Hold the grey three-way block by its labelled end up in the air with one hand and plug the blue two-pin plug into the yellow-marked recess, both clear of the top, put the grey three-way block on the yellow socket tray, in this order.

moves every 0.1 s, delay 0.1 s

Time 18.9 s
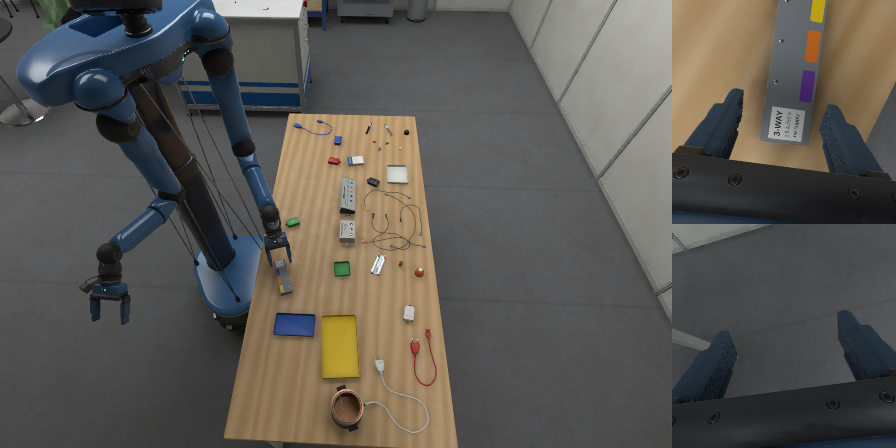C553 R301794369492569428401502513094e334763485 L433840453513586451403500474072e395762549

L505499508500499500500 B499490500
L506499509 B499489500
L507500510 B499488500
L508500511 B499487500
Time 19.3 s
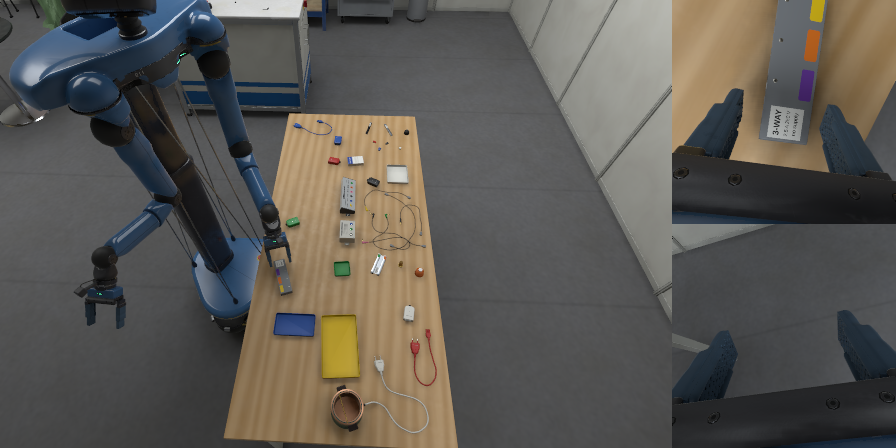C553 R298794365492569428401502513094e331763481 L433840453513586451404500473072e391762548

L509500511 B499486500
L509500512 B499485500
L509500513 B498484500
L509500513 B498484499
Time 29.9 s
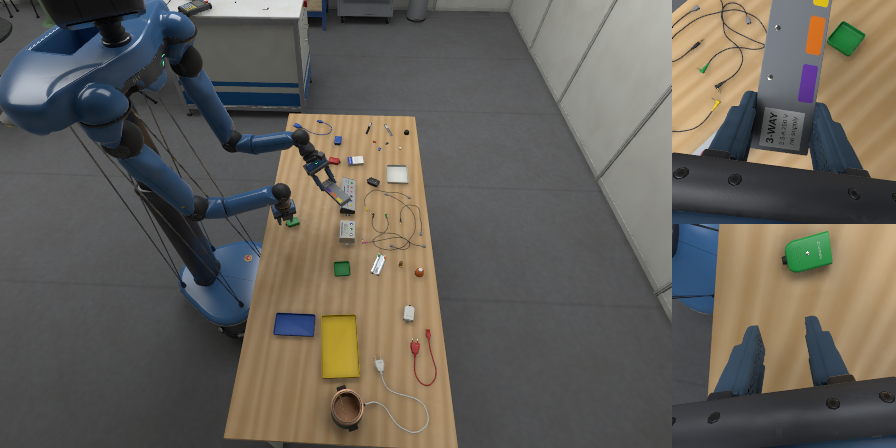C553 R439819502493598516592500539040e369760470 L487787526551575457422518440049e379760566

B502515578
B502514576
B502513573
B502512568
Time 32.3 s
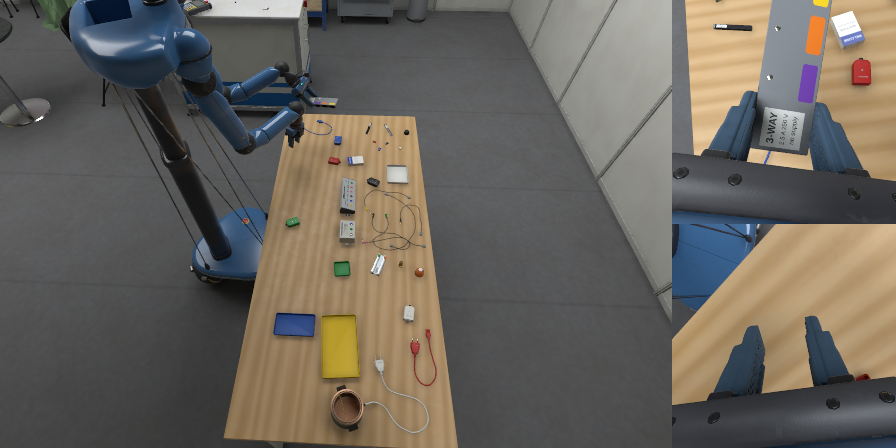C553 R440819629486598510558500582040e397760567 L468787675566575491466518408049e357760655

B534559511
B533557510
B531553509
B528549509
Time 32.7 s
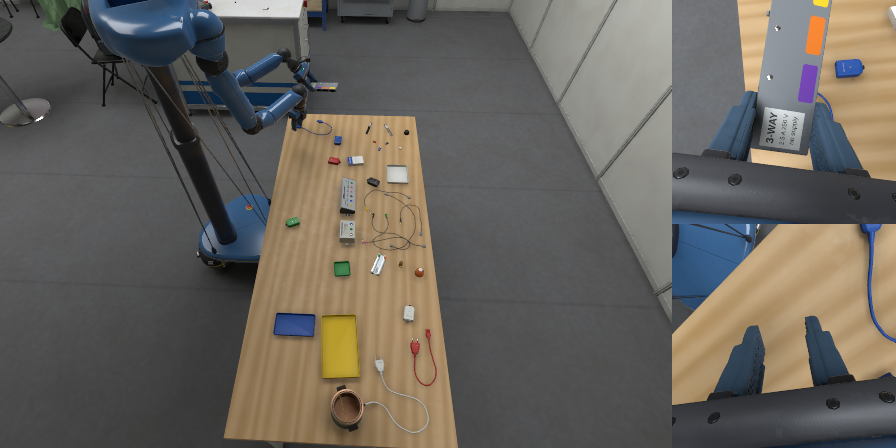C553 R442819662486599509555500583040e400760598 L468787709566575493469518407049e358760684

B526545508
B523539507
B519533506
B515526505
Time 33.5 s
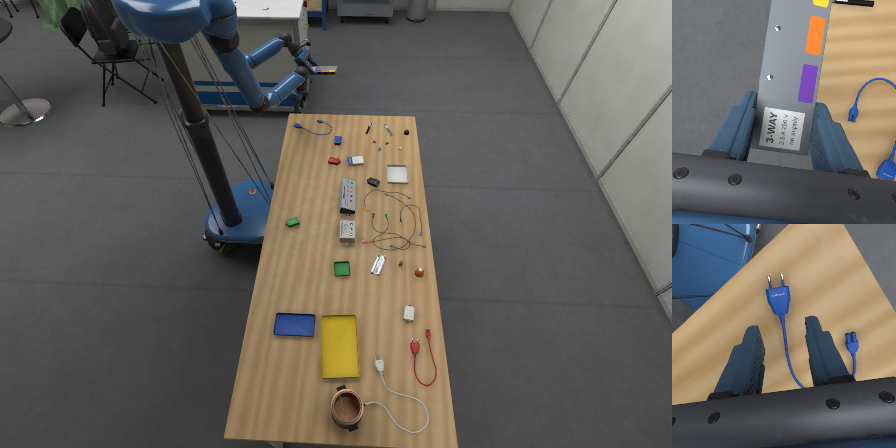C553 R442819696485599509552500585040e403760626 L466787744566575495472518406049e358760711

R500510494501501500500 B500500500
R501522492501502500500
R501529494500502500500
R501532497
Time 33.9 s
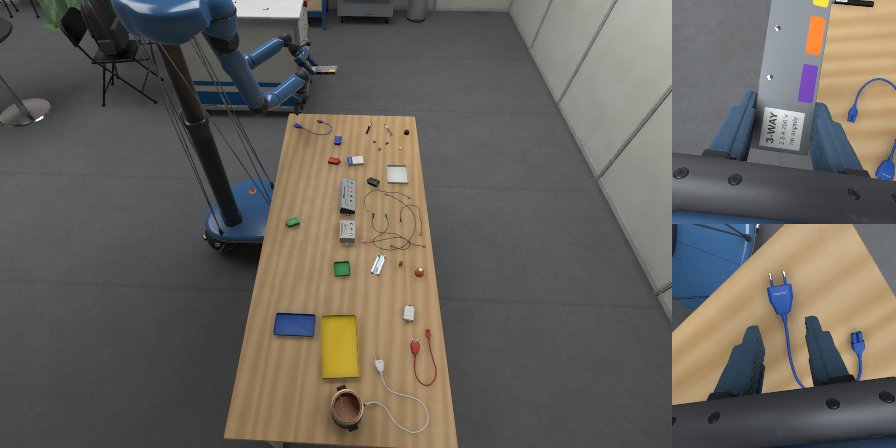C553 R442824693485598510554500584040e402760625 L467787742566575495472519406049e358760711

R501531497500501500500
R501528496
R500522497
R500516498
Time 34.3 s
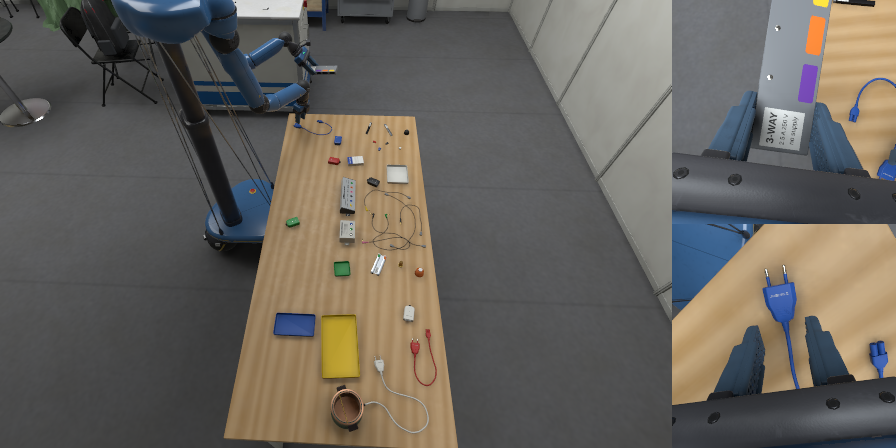C553 R443839692485598509555500584040e403759626 L467787743566575495472518406049e357760711

R500509499
hold
hold
hold
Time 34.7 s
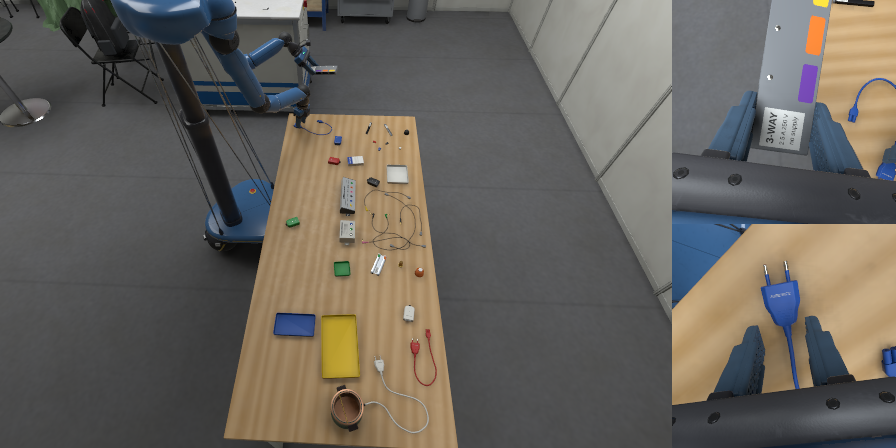C553 R443842692485598510555500584040e404759627 L467787743566575495472518406049e358760711

R499503500
R499507500
R500510501
R500512501
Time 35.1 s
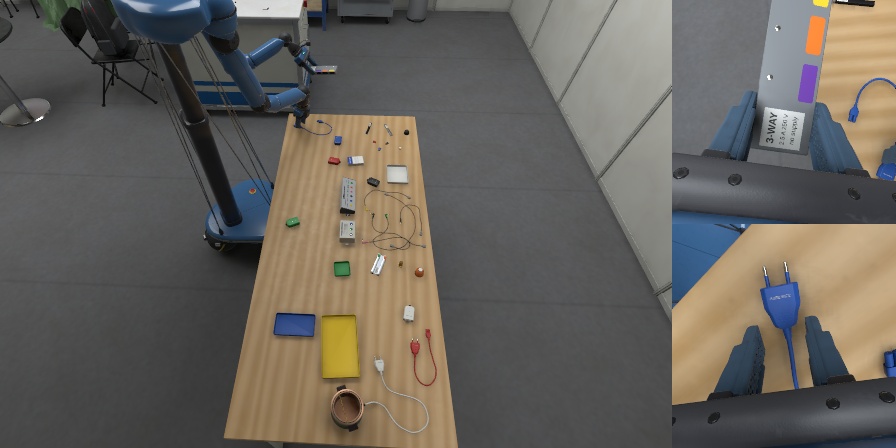C553 R442844692485598510555500584040e405759628 L466787743566575495472518406049e358760711

R500511501
R499509501
hold
hold
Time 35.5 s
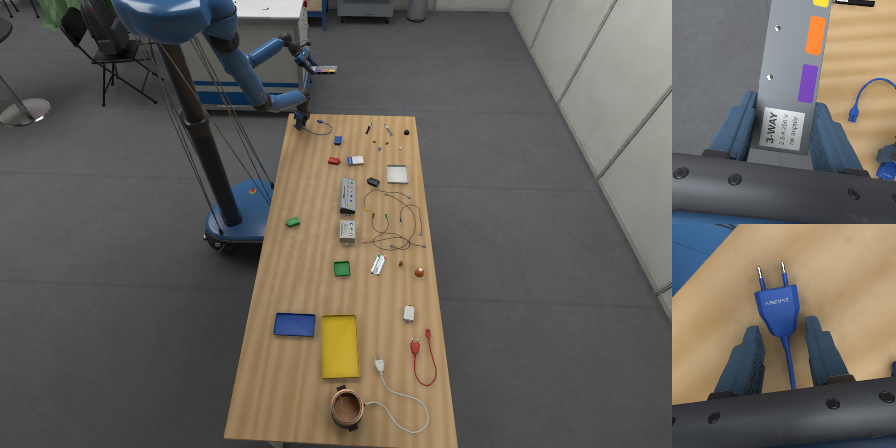C553 R442848692485598510555500584040e406758629 L467787743566575495472518406049e358760711

hold
R500500499500500499460
hold
R500500500500500500500
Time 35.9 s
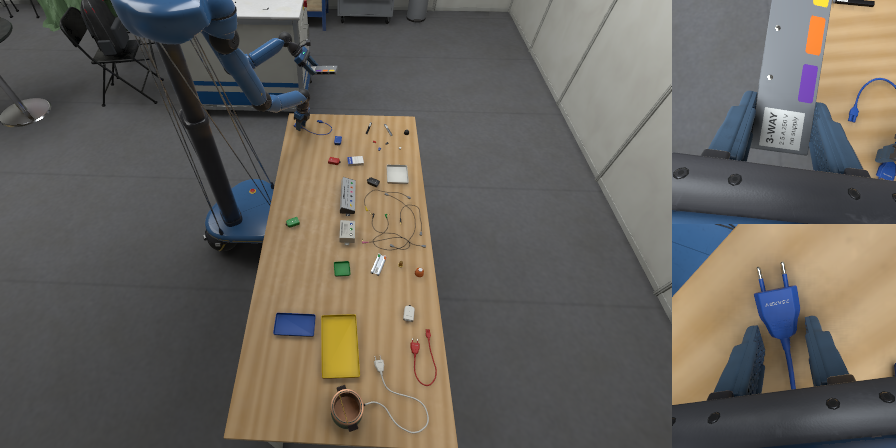C553 R442849692486598510555500584040e405758629 L466787743566575495472518406049e358760711

hold
hold
hold
R500498500
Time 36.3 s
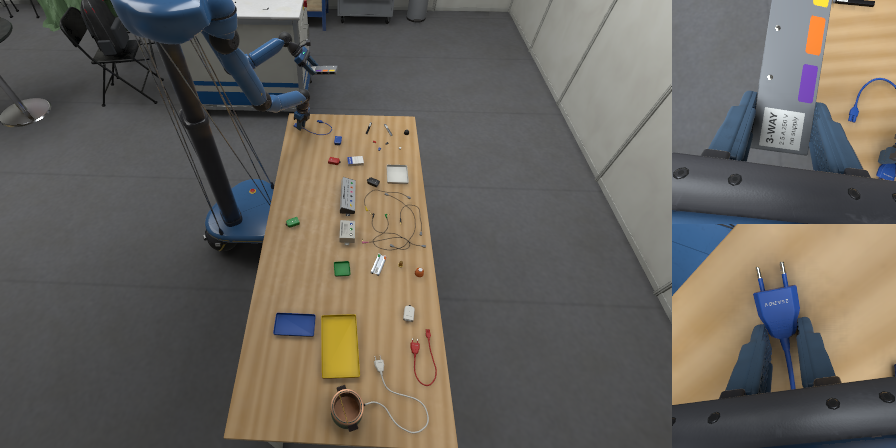C553 R442849692486598510555500584026e406758629 L467787743566575495472518406049e358760711

R500491500
R499483500
R499472500501500499500
R500462500503500498500
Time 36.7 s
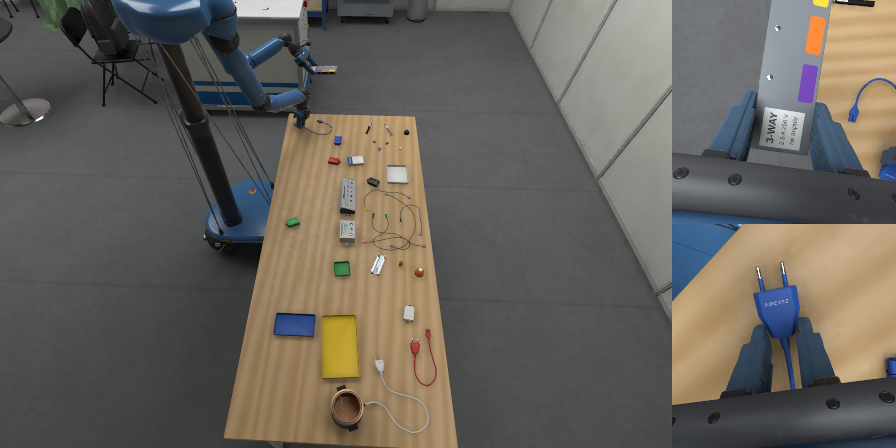C553 R442845692486599510555499584026e404759628 L467787743566575495472518406049e358760711

R501455501506500496500
R501450502509500495500
R501448502511500494500
R501448502511500493500
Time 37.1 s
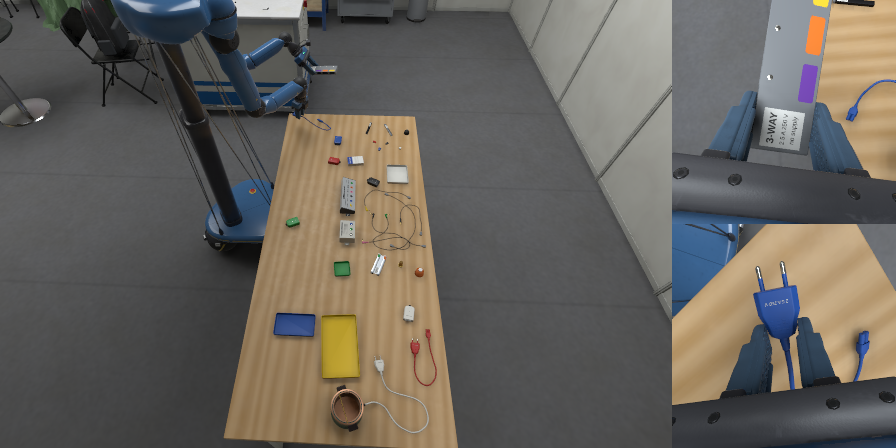C553 R443823693493598521554486583026e396762617 L467787743566575495472518406049e358760711

R503448502511501494500
R505450501510504495500
R509463496508509497500
R512478492505514499500
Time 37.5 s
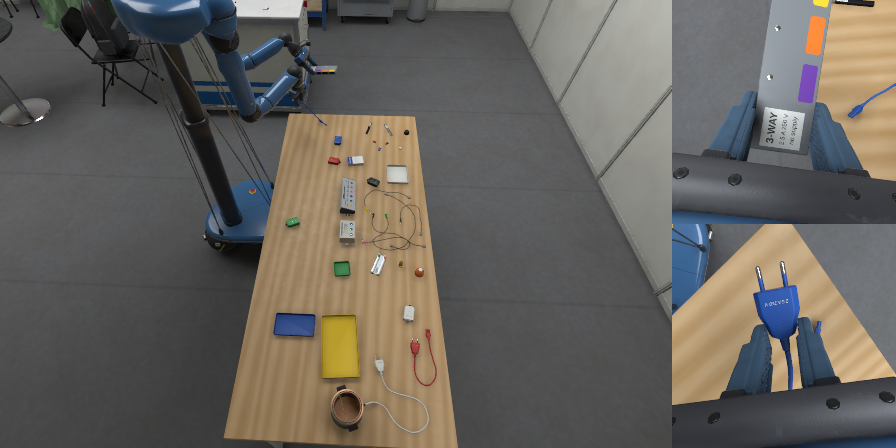C553 R445801693503593536556469577026e392763612 L466787743566575495472518406049e358760711

R514489490503517501500
R514495490502518503500 L499500498
R514499489502518503500 L497501491
R514499489502518503500 L494503481
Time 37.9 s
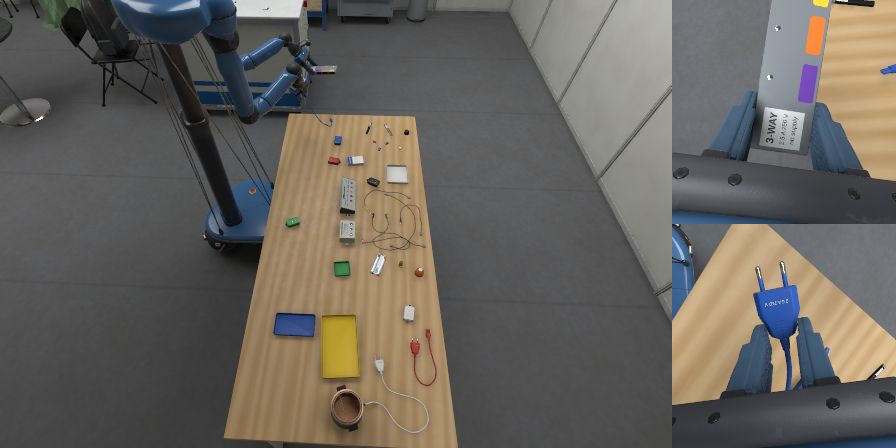C553 R450797689509592538572467561026e391763610 L466787743566575495472518406049e357761711

R514498488502518503500 L491505469
R513498488502517503500 L488507460
R513498488501517503500 L487507457
R514498488501517503500 L487507457
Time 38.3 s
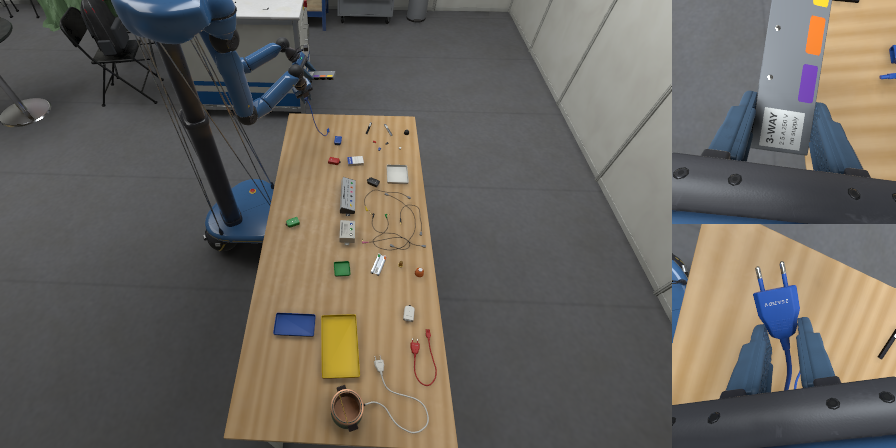C553 R457796683516591538589470535026e391763609 L462790728566575495472519406049e347763705

R514499489502518503500 L487508457
R514499489502518503500 L487508459499501499500
R514498489501517503500 L489506467
R513498489501517503500 L493504476
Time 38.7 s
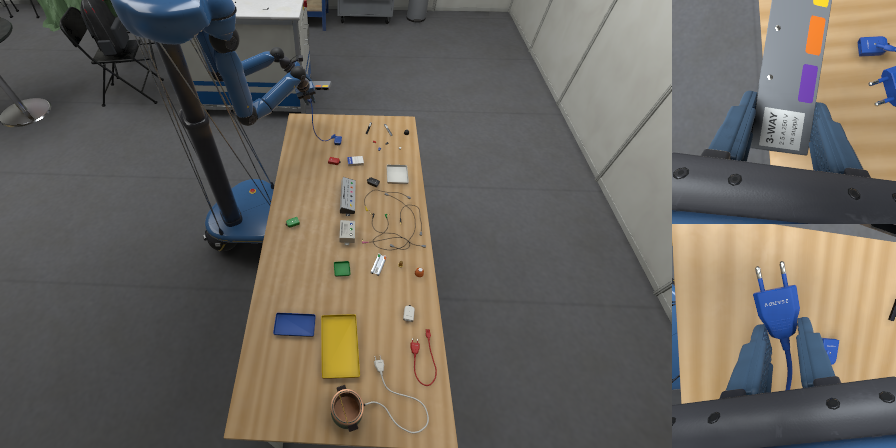C553 R462796679520591536596474512026e391763609 L457793712567574495472519406049e340763702

R513499488501518503500 L496502487
R514499488501518503500 L499500496
R514499488501517503500
R513498490502516502500
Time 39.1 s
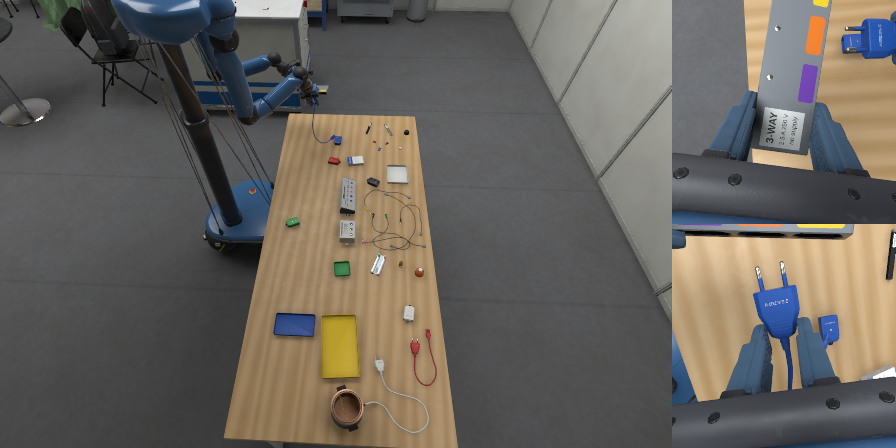C553 R469795673525592531596479483026e392763609 L454794705567574494472518406049e337763701

R510497500501511502500
R507497508500505501500
R503498508
hold
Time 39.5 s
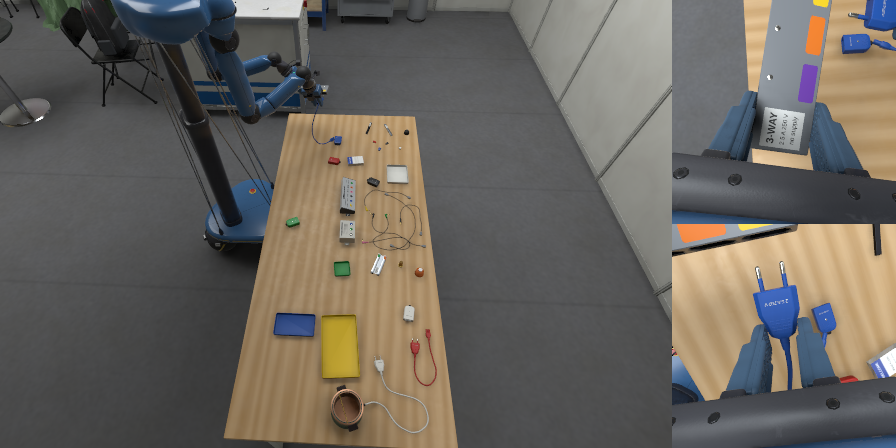C553 R473794673527592528593482469026e395763612 L454794705567574494472518406049e337763701

hold
hold
hold
hold
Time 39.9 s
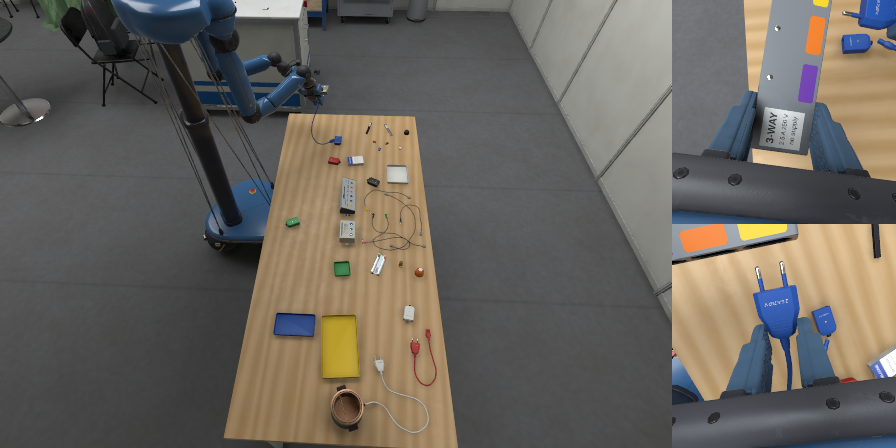C553 R473794674527592528593482469026e395763612 L454794705567574494472518406049e337763701

hold
hold
hold
hold
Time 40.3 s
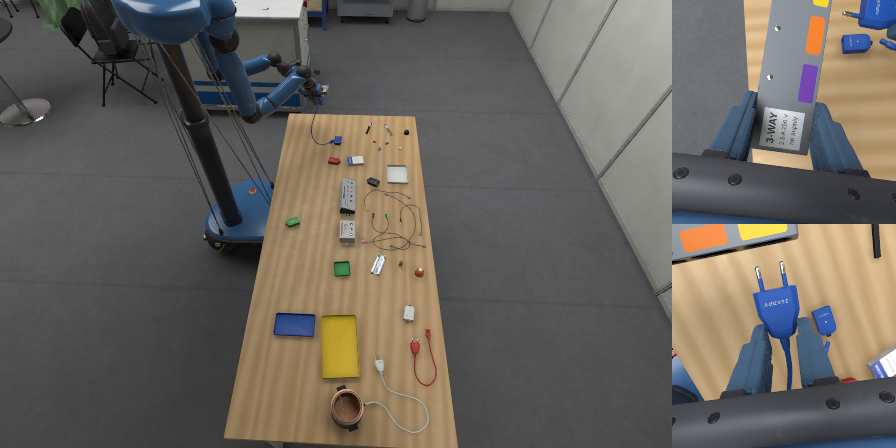C553 R473794674527592528593482469026e395763612 L455794705567574494472518406049e337763701

hold
hold
hold
hold
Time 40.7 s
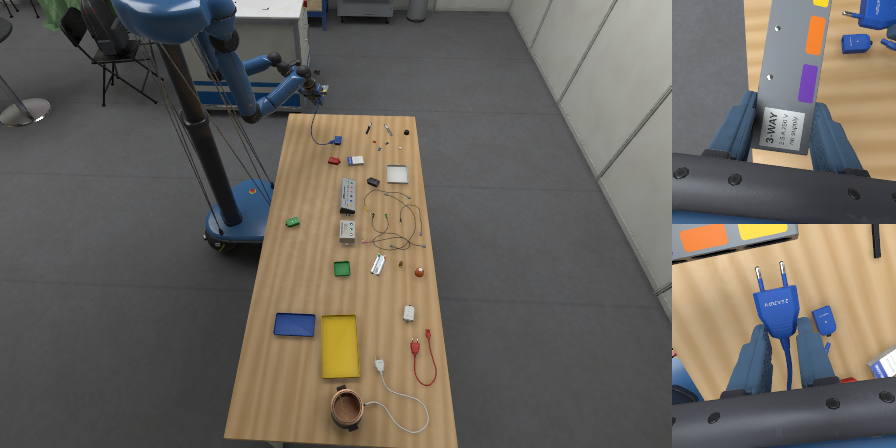C553 R473794674527592528593482470026e395763612 L454794705567574494472518406049e337763701

hold
hold
hold
hold
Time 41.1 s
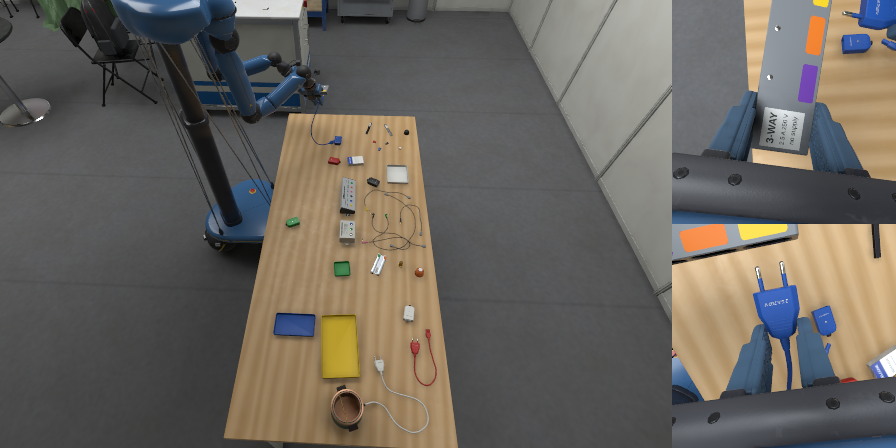C553 R473794674527592528593482470026e395763612 L454794705567574494472518406049e337763701

hold
R501499503500501500500
R502498507500502500500
R503498510
R503498510
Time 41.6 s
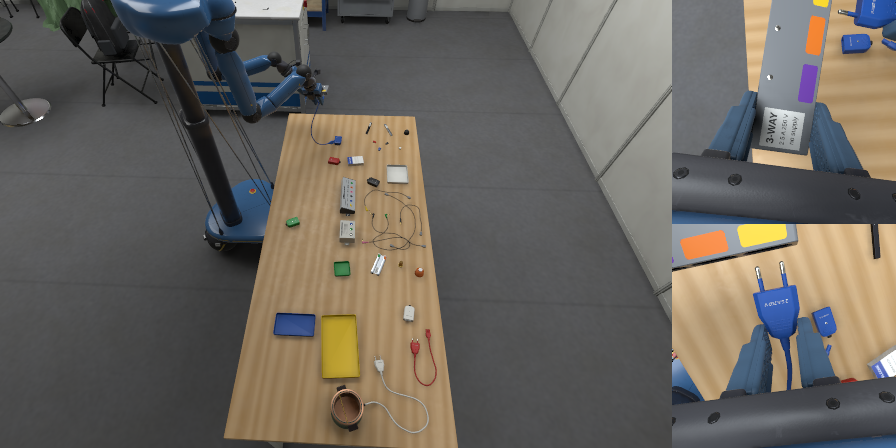C553 R473794675528592528593482468026e396763612 L454794705567574494472518406049e337763701

R503498509
R502498507
R501498504
hold
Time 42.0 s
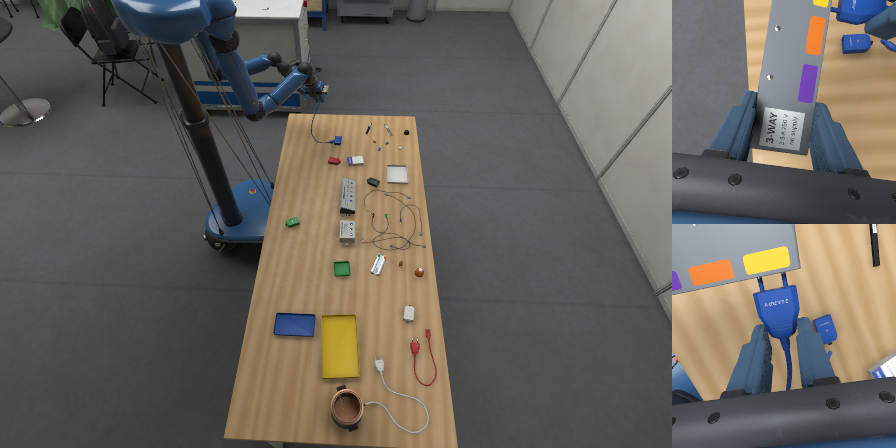C553 R475793679528592528593482468026e399762615 L455794705567574494472518406049e337763701

hold
hold
hold
hold
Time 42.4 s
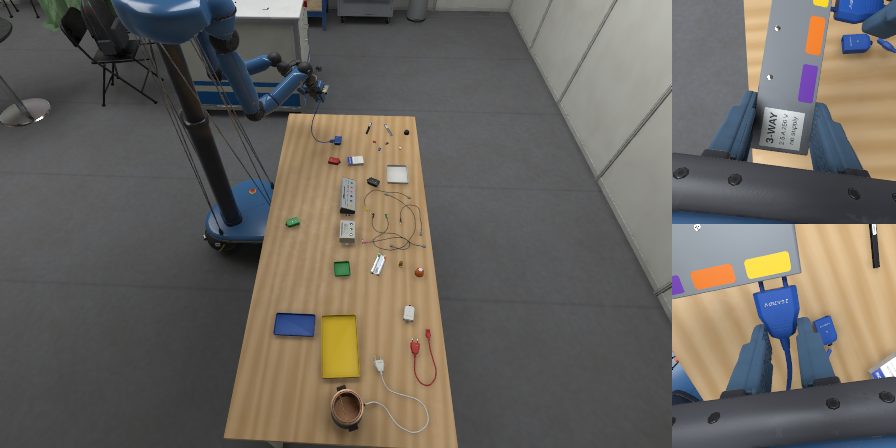C553 R474793679528592528593482468026e399762615 L454794705567574494472518406049e337763701

hold
hold
hold
hold
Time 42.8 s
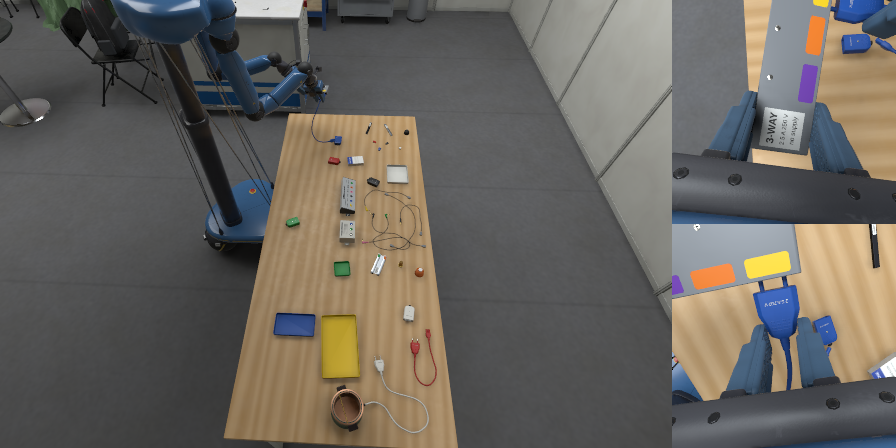C553 R475793679528592528593482468026e399762615 L455794705567574494472518406049e337763701

hold
hold
hold
hold
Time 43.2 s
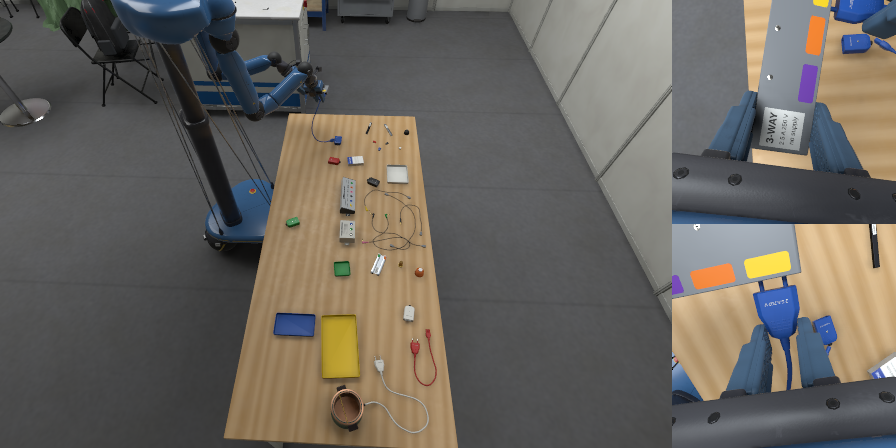C553 R475793679528592528593482468026e399762615 L454794705567574494472518406049e337763701

hold
hold
R500500501500500501500
R500499502
R501499504
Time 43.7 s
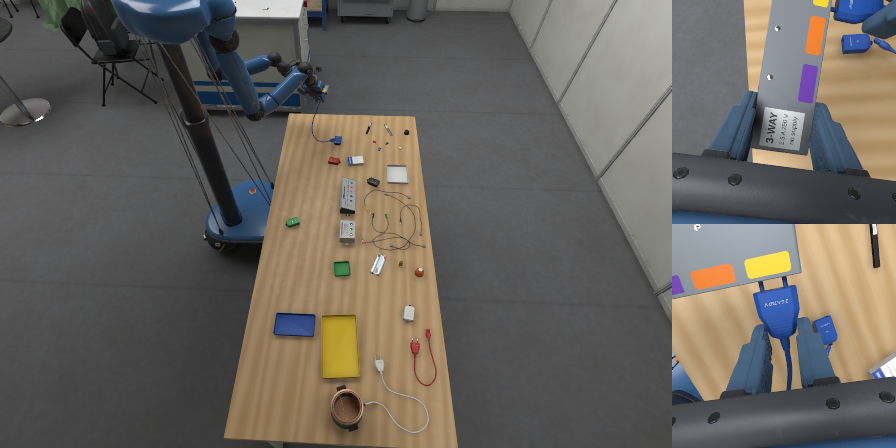C553 R475793680527592528593482468026e399762615 L454794705567574494472518406049e337763701

R501499505
R501498505 L499500499
R501498506 L499500498
R502498506501500500500 L499500498500501500500
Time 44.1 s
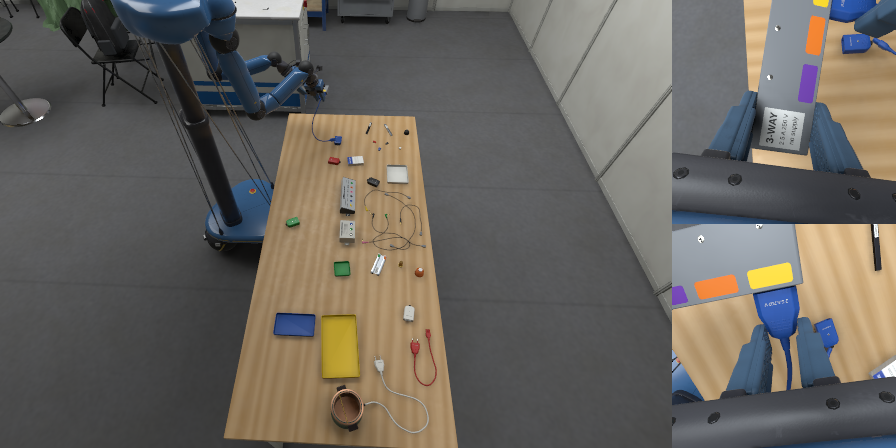C553 R475793682527592528593482468026e400762616 L454794705567574494472518406049e337763701

R502497507 L499500497501503500500
R502497507502500499500 L499500496501504501500
R501497508502499499500 L498501495500506501500
R501497506501496499500 L498501496500506501500
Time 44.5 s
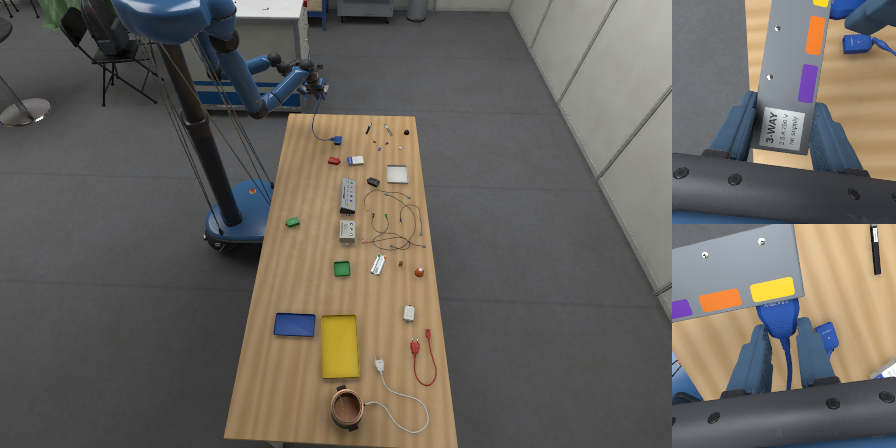C553 R476793684528592528593482467026e401761618 L454794705567574495472519406050e337763701

R502497506501495499500 L498501495501507501500
R500497506502501500500
R499497506503507501500
R501497505502501500500
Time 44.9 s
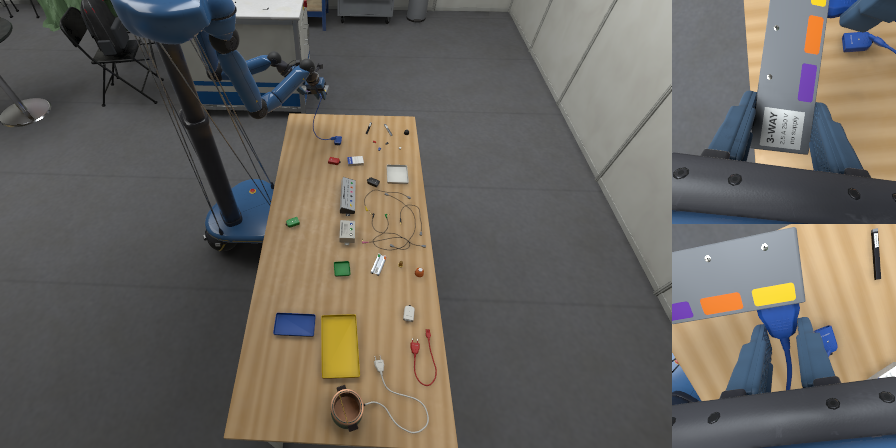C553 R476792685527592528593482467026e402761618 L454794705567574495470520407050e337763701

R503496505501493498500
R501497505502498499500
R499497506504505500500
R501497505502500499500
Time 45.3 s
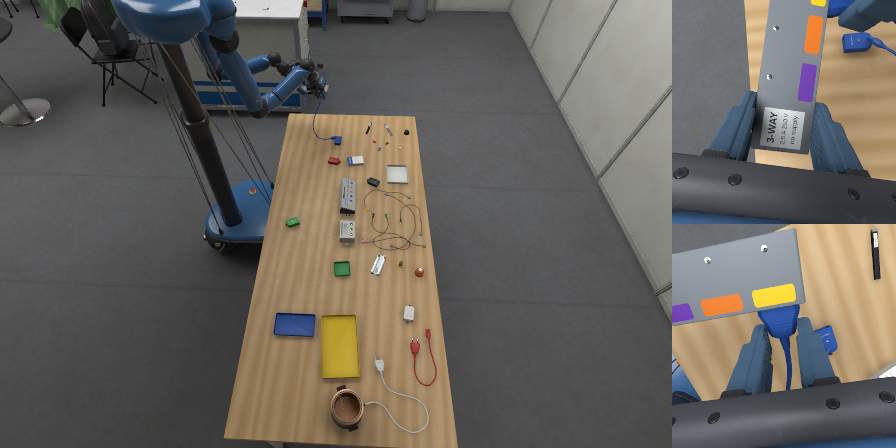C553 R476792685527592528593483467026e402761618 L454794705567574495470520407050e337763701

R503496505501493499500
R501497506502498500500
R499497506503506500500
R500497505502501499500
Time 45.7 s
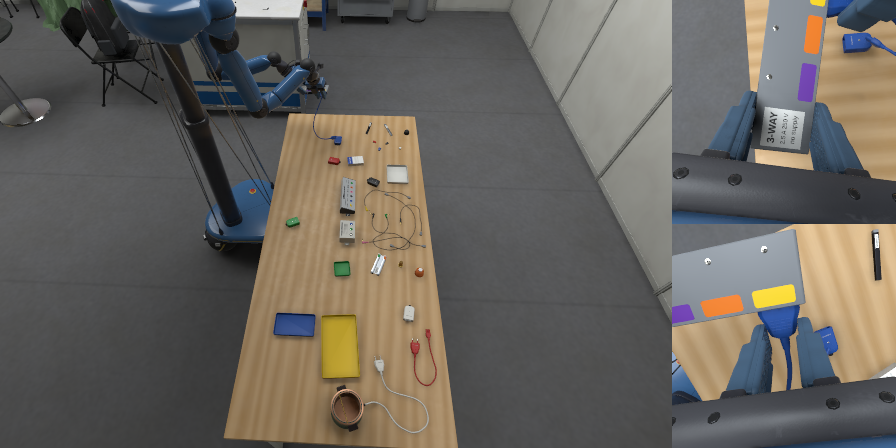C553 R476792685527592528593483469026e402761619 L454794705567574495471520406050e336763701

R502496505501493498500
R501497506502498499500
R499497506504506500500
R500497505503503500500
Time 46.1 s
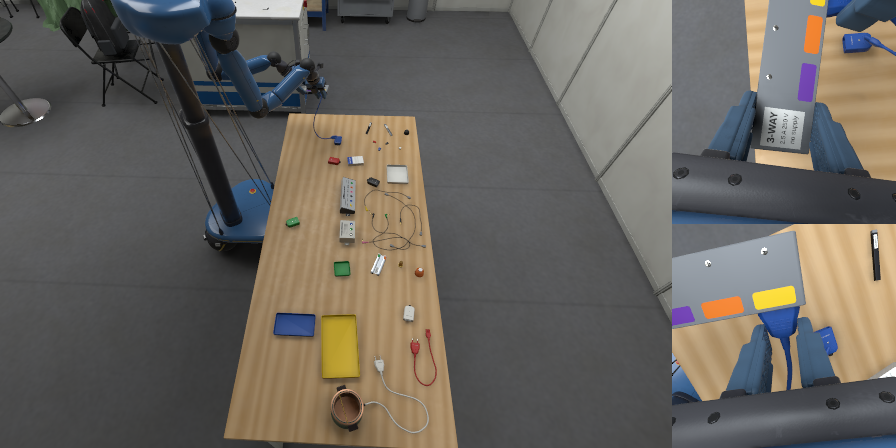C553 R476792685527592528593482468026e403761619 L454794706567574495471520406050e336763701

R501497505502497499500
hold
hold
R501497505502498499500
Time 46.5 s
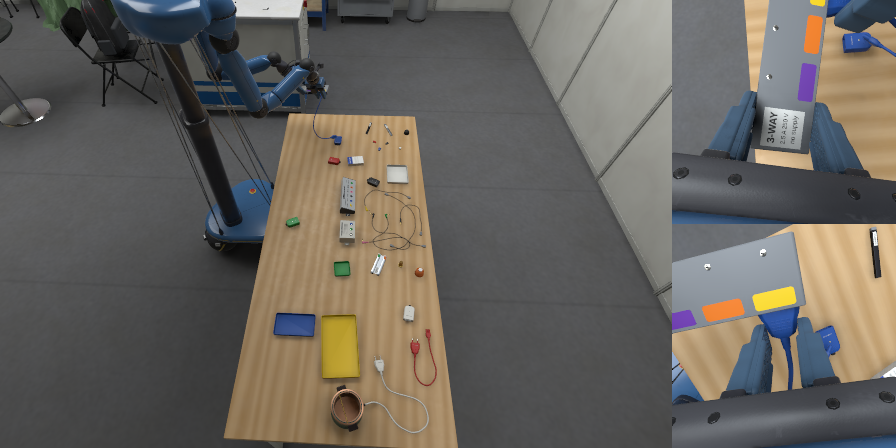C553 R476792686527592528593483466026e402761619 L454794705567574495471520406050e336763701

hold
hold
hold
hold
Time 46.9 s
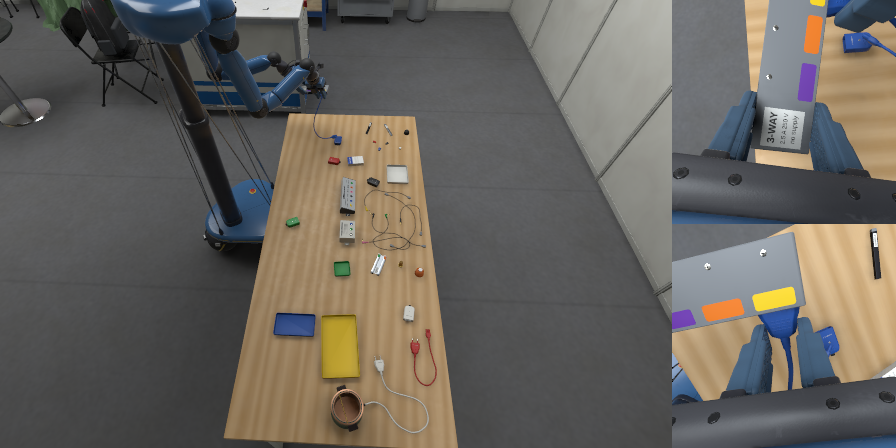C553 R476792686527592528593482467026e402761619 L454794706567574495471520406050e336763701

hold
hold
hold
hold
hold
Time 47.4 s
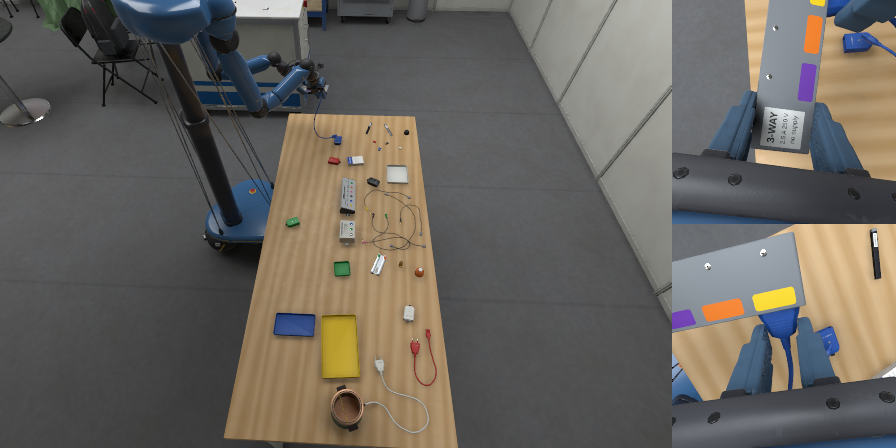C553 R476792686527592528593482467026e402761619 L454794706567574495471520406050e336763701

hold
hold
R501497504501495499500 L499502494
R502497504500492499500
R500497505502500499500
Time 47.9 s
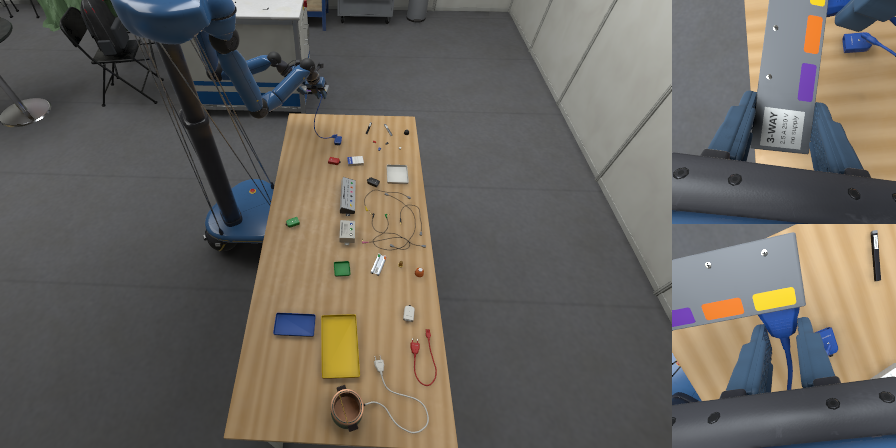C553 R477792686526592529594482472026e403761619 L454794706567574495471520406050e336763701

R499497506503507500500
R500497505502500500500
R502496505501492499500 L498502494
R501497505502498499500
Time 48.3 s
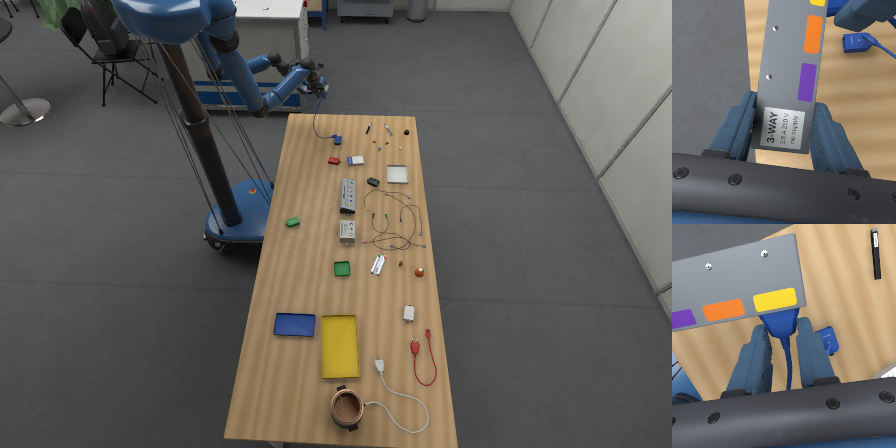C553 R477792686526592528594482471026e403761619 L454794706567574495471520406050e336763701

R499497506504507500500
R499497505503504500500
R501497505502497499500
R501497505501496499500
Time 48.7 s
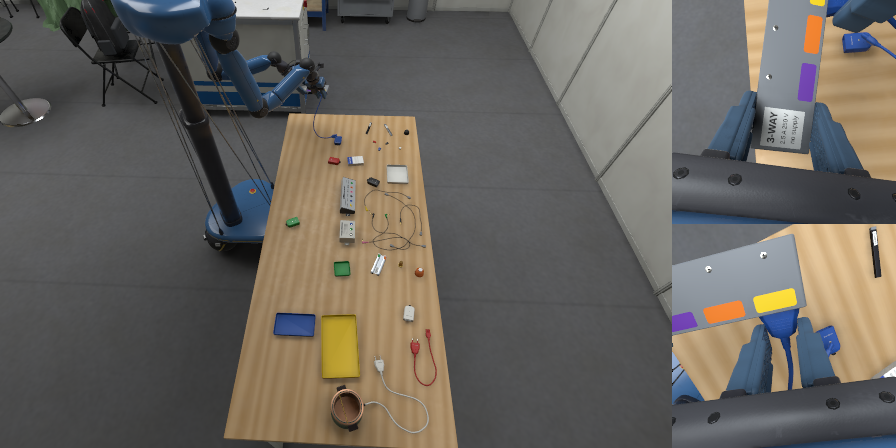C553 R477792686527592528593483467026e403761619 L454794706567574495471520407050e336763701

hold
R500497504502498499500
hold
hold
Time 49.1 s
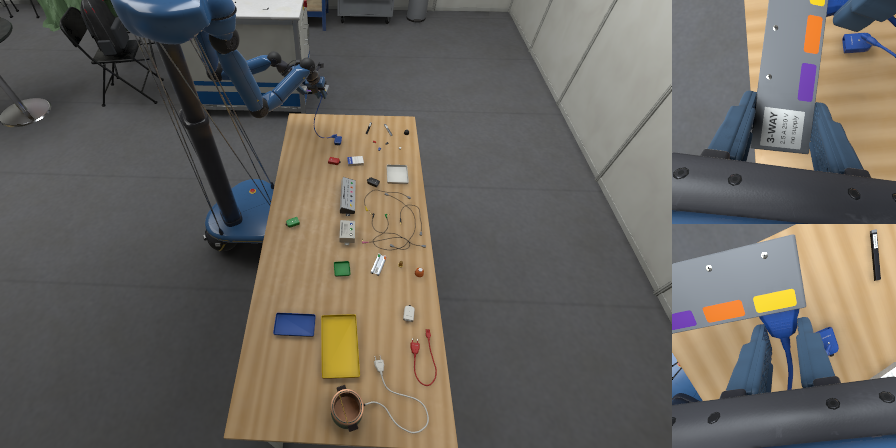C553 R477792686527592528593482468026e403761619 L454794705567574495471520406050e336763701

R500498504 L499502495500505501500
R500498502501499500500 L499501497499503501500
R500499501500499500500 L500501498499502501500
R500500500 L500500499499501501500
R500500500500499500500 L500500500499499501500
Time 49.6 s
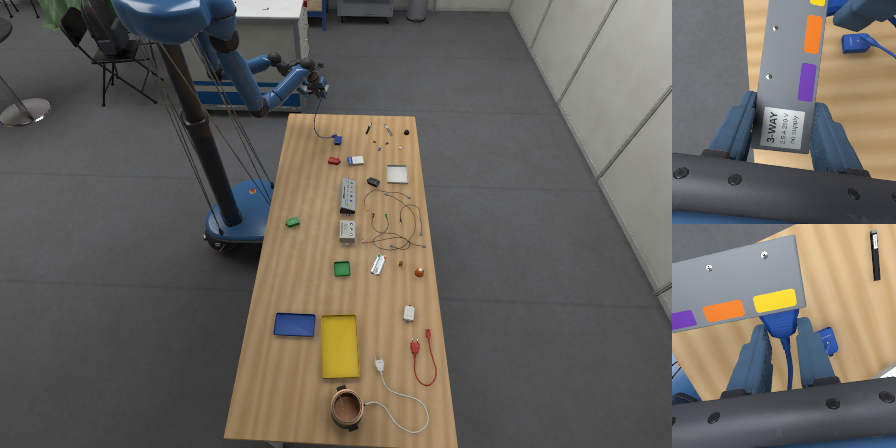C553 R477792686527592528593482469026e403761619 L454794705567574494471519406050e337763701

R500500499 L501499501500499500500
R499500499499500500500 L501499501500498499500
R499500498 L500499501
hold
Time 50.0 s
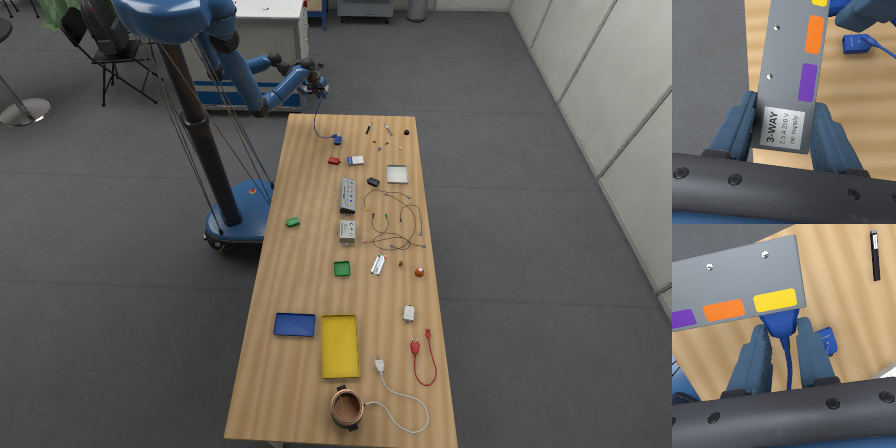C553 R477792686527592528593482469026e403761620 L455794705567574495472518406050e337763701

L500499502500498500500
hold
hold
R499500499 L500499501
R499500500500500500513 L500500500500499500500
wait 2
R500499500
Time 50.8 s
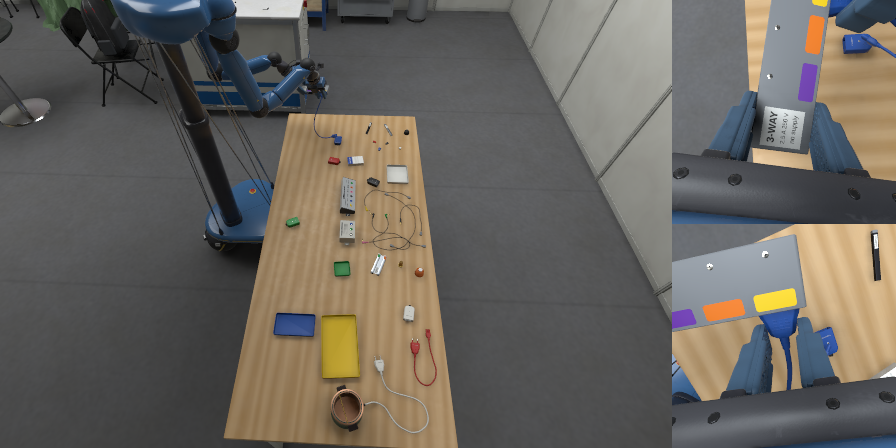C553 R477792686527592528593482469037e403761619 L455794706567574495473518406049e337763701

R500498499
R499494497
R498489494
R498483489
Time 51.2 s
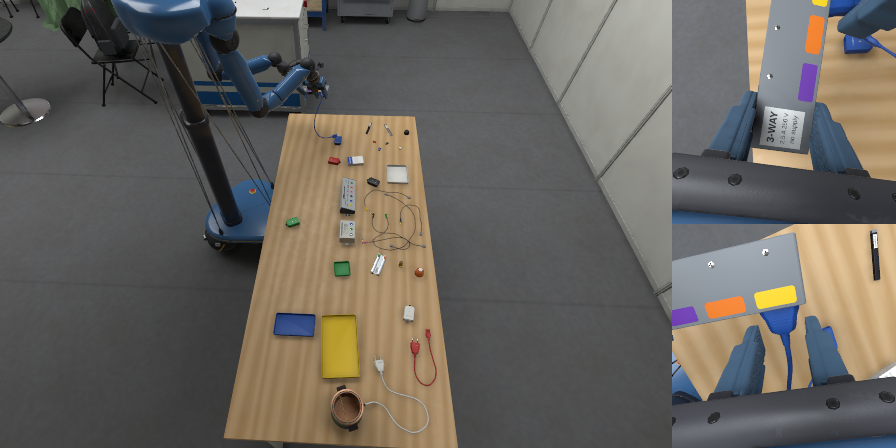C553 R476791685527592528593482469039e403761619 L455794706566575495473518405049e337763701

R499480484500501500510
R506482475500504500500
R514488467500508500522
R521494463500510500500
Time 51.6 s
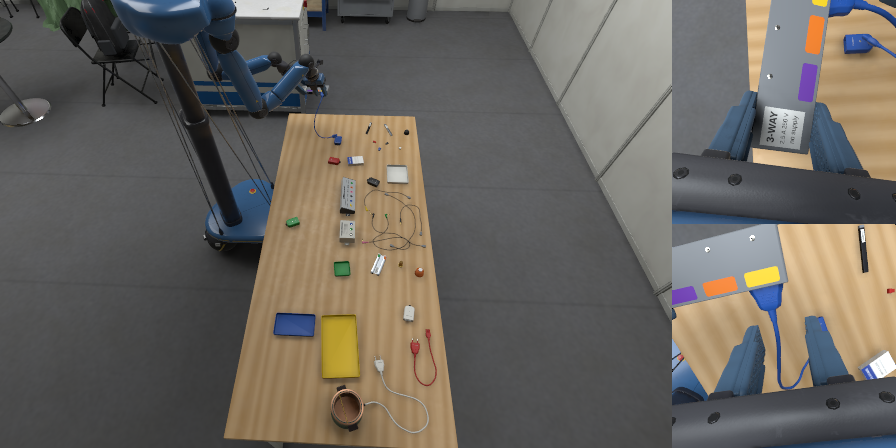C553 R478783676528592527592482465039e403761617 L455794706567575495473518405049e337763701

R525498461500511500534
R526499461499512500500
R524499462499512500512 L500499500
R520499469500509499500
